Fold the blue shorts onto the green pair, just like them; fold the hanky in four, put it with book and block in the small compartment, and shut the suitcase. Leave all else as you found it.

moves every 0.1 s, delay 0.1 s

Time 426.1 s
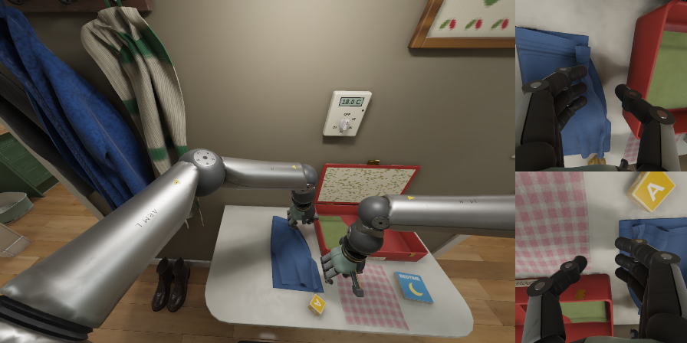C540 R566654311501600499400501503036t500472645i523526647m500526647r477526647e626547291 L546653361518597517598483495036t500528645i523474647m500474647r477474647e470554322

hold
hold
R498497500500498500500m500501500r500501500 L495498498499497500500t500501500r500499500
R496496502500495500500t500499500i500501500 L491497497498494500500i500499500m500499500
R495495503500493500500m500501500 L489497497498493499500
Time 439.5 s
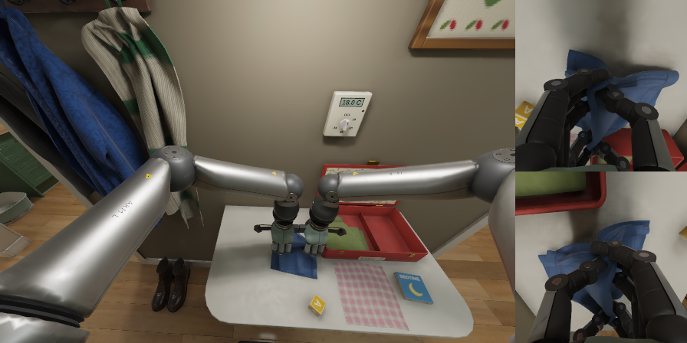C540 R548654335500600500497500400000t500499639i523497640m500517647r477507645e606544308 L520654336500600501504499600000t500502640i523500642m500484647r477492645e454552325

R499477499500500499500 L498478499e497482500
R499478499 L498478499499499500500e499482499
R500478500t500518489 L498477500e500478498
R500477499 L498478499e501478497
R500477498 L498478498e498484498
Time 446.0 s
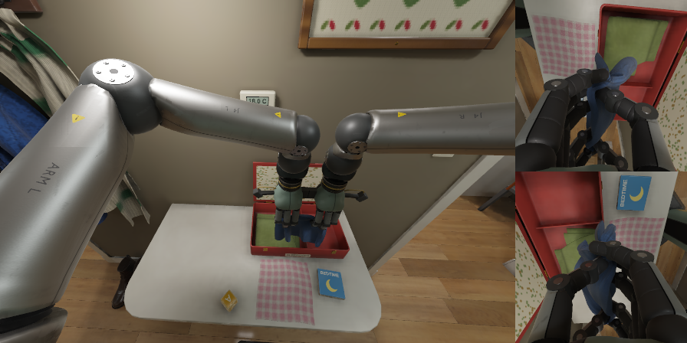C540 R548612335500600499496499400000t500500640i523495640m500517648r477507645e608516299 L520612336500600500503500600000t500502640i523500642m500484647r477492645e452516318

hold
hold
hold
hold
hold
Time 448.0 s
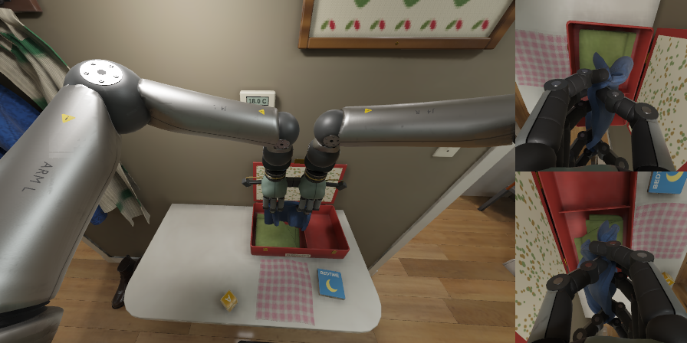C540 R539614351500599510497510401000t500500640i523495640m500517648r477507645e598518305 L511613352500599510503490599000t500502640i523500642m500484647r477493645e446516318

R493503518505500499500 L492504517505500499500
R493505518505500500500 L492505519505500500500r500512494
R494506519506500500500e490503506 L493506519505500500500
R495507519506500500500 L493508519506500500500
R495508518505500500500 L493509518506500500500
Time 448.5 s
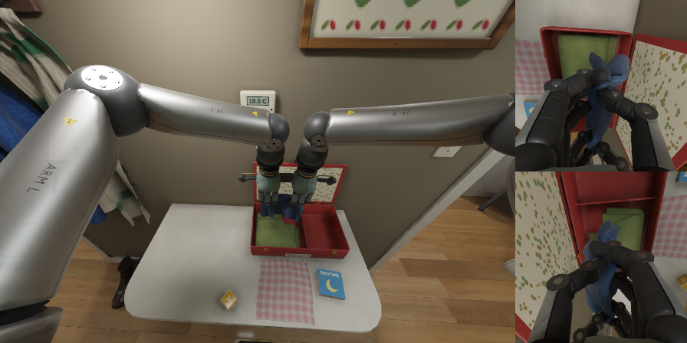C540 R536616361501598519497519402000t500500640i523495640m500517648r477507645e593519309 L508616362501598519504481598000t500502640i523500642m500484647r477493645e444518319

R496510516505500500500 L494510516505500500500
R497511514504500500500 L495511514
R498511511 L497511511502500500500
R499511508 L498510509e505506502
R500511506501500500500 L498511506
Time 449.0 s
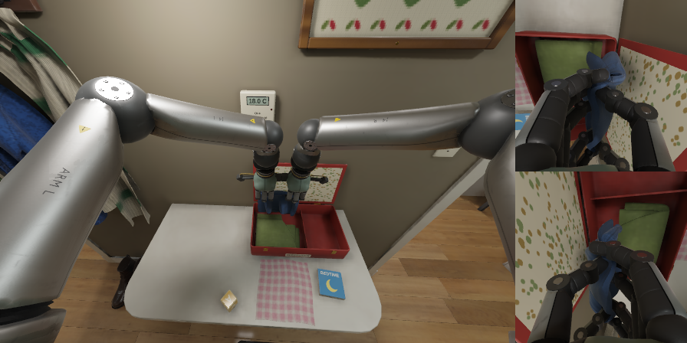C540 R533622370501597525497525403000t500500640i523495640m500517648r477507645e589523312 L505622371501597525504475597000t500502640i523500642m500484647r477493645e445522321

R500511505 L498511505
R500512504 L498512504
R500511503 L498512503
R500511502 L499511502
R500510501 L499510501
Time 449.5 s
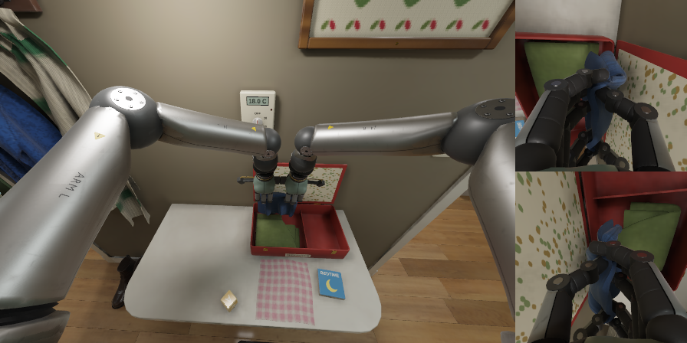C540 R533628373501597525497525403000t500500640i523495640m500517648r477507645e587527314 L505628374501597525504475597000t500502640i523500642m500484647r477493645e446525322

L499506500
hold
R500500499
hold
hold
hold
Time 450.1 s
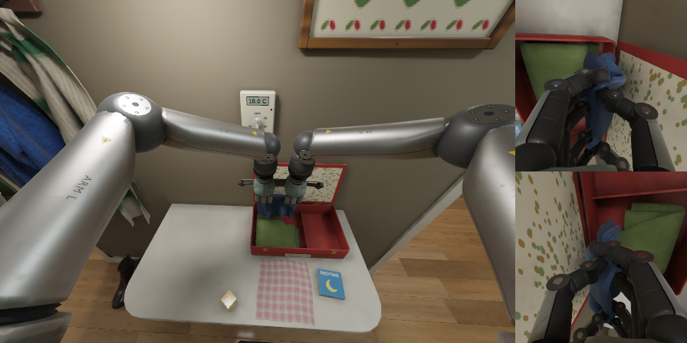C540 R533631373501597526497526403000t500500640i523495640m500517648r477506645e586529315 L505631374501597526504474597000t500502640i523500642m500484647r477493645e447527322

hold
hold
hold
R500501498502500500500 L499501498502499500500
R501503498 L499503498
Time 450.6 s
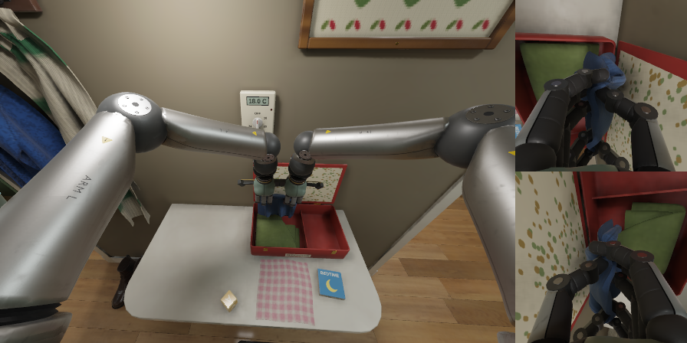C540 R533631373501597526497526403000t500500640i523495640m500517648r477506645e586529315 L505631374501597526504474597000t500502640i523500642m500484647r477493645e447527322

R501504498503500500500 L499505497503500500500
R500505498503500500500 L499505498503500500500
R500506496503500499500 L498506497503500499500
R500505496503501499500 L498506497503500499500
R500506496503501500500 L498506496503500500500
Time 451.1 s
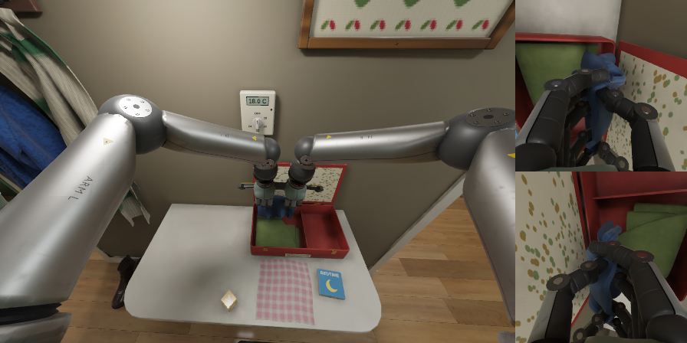C540 R533634373501595530497530405000t500500640i523495640m500517648r477506645e587530315 L505634374501595530503470595000t500502640i523500642m500484647r477493645e446529323

R500506496503500500500 L499506496503500500500
R501507496 L500507495
R501507495502500500500 L499507495
R500507494 L498508495501500500500
R499507494 L498508494
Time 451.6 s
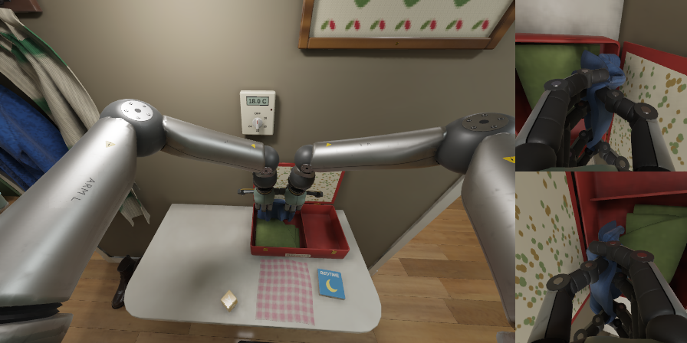C540 R533638371501594534497534406000t500500640i523495640m500517648r477506645e589532315 L505637372502594534503466594000t500502640i523500642m500484647r477493645e446530323

R500508492 L499508492
R500508491e499503501 L499508491
R500508490 L499508490
R500508489 L498508489
R500508488 L498509488
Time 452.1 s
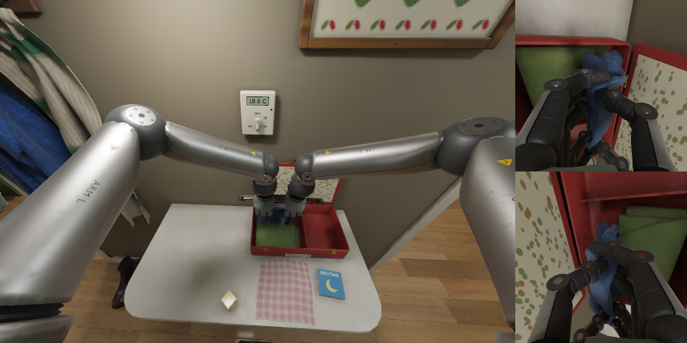C540 R533642368501594535497535406000t500500640i523495640m500517648r477506645e589534315 L505642368502594534503466594000t500502640i523500642m500484647r477493645e446533324

R500508488 L499509488
R500509487 L499509488
R500509487 L498509488
R499509488 L498509488
R499508489 L498508489
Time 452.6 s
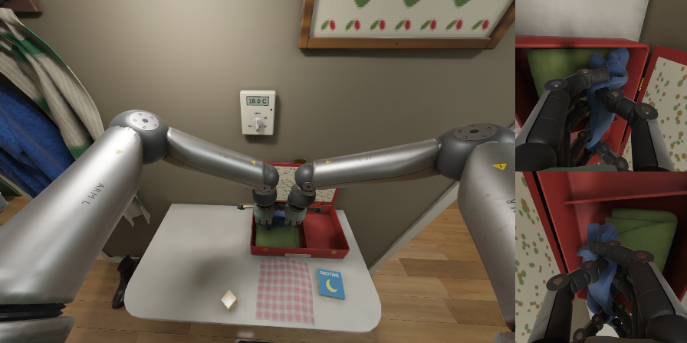C540 R533647362501594535497535406000t500500640i523495640m500517648r477506645e590537315 L505647363502594534503466594000t500502640i523500642m500484647r477493645e446536324

R500508489499500500500 L498509490499500500500e504505501
R500509490497500500500 L499509489498500501500
R500509491496500500500 L499509490497500501500
R500508490496500500500 L498509490495500500500
R500507491495500500500 L498508491495500500500i500504498
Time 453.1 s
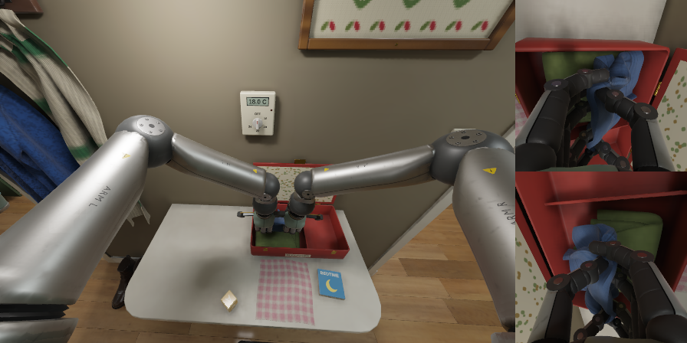C540 R533652357501595531497531405000t500500640i523495640m500517648r477506645e590540316 L505652358501595532504468595000t500502640i523500642m500484647r477493645e447538325

R500507492495500500500 L498507492495500500500
R500507492495500501500 L499507492494500500500
R500506492494500501500 L499506493494499500500
R500505493494500500500 L499505494494499501500m500521492
R500505494495500500500 L498505494494500501500
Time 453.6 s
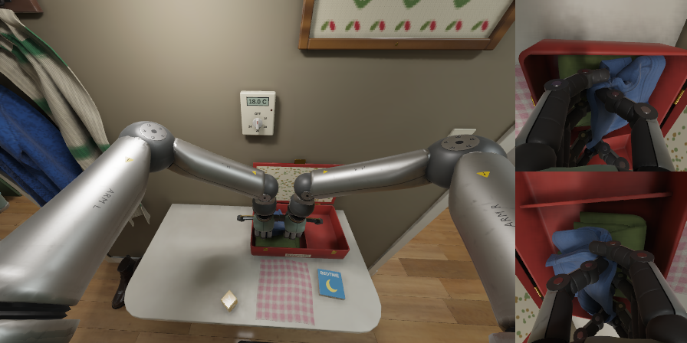C540 R533656352500598522497522402000t500500640i523495640m500517648r477506645e590542316 L505656353501598522503478597000t500502640i523501642m500484647r477493645e446541325

R499505495494501500500 L498504495494500500500
R499504495494501500500 L498504495494500500500
R500503496494500500500 L498504496494500500500
R500502496494500501500 L499503496494500500500
R500502496494500501500 L499502497494500500500
